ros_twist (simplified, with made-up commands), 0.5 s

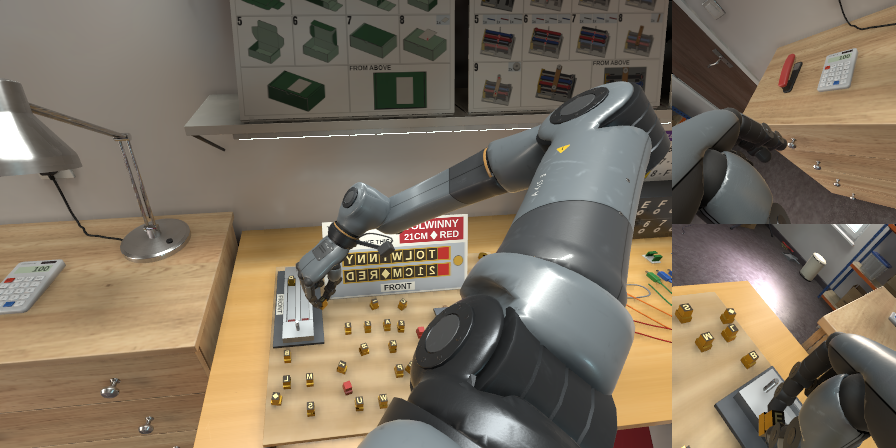R 395 -374 973, -1 1 -100, 40 91 1, 0, tips 16 34 123, 24 57 125, 6 45 64, -14 43 56. L 569 208 1183, 0 0 -100, -100 0 0, 96, tips 17 13 122, 29 -106 123, 6 -107 125, -18 -107 121. Base. Head -51 38. Camera 105 -68 1494, 50 -61 -61, -78 -63 0

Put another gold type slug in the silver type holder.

right_twist: {linear: {x: 0.196, y: -0.036, z: -0.015}, angular: {x: 0.00, y: 0.01, z: -1.30}}
right_gripper: {position: 0.000}
right_thumb: {thumb_x: 0.000, thumb_y: 0.000, thumb_z: 0.000}
right_index: {index_x: 0.000, index_y: 0.000, index_z: 0.000}
right_middle: {middle_x: 0.000, middle_y: 0.000, middle_z: 0.000}
right_ring: {ring_x: 0.000, ring_y: 0.000, ring_z: 0.000}
left_twist: {linear: {x: 0.000, y: 0.000, z: 0.000}, angular: {x: 0.00, y: 0.00, z: 0.00}}
left_gripper: {position: 0.096}
left_thumb: {thumb_x: 0.000, thumb_y: 0.000, thumb_z: 0.000}
left_index: {index_x: 0.000, index_y: 0.000, index_z: 0.000}
left_middle: {middle_x: 0.000, middle_y: 0.000, middle_z: 0.000}
left_ring: {ring_x: 0.000, ring_y: 0.000, ring_z: 0.000}
cmd_vel: {linear: {x: 0.000, y: 0.000}, angular: {z: 0.000}}
head: {pan: 0.00, tilt: 0.00}
